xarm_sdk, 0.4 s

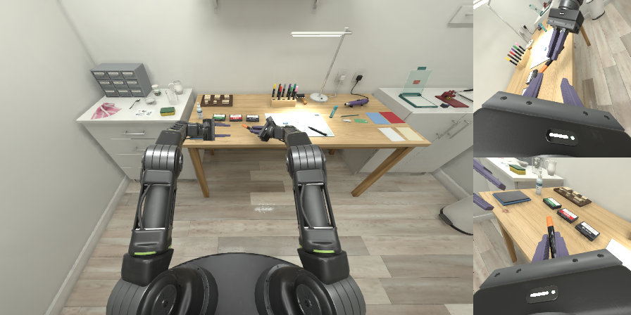R 831 -106 86, 69 58 -43, 72 -55 42, 15. L 776 46 121, 46 -80 -39, -64 0 -76, 44. Camera 54 0 682, 67 0 -74, -1 -100 0
right.set_servo_cartesian([830.6, -105.6, 85.7, 136.1, -52.9, 90.1])
right.set_gripper_position(119)
left.set_servo_cartesian([776.1, 46.5, 121.1, -117.0, -30.9, -135.5])
left.set_gripper_position(341)

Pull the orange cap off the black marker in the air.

right.set_servo_cartesian([818.7, -100.8, 89.0, 124.3, -45.3, 112.6])
right.set_gripper_position(4)
left.set_servo_cartesian([775.7, 27.6, 115.8, -117.0, -30.9, -135.5])
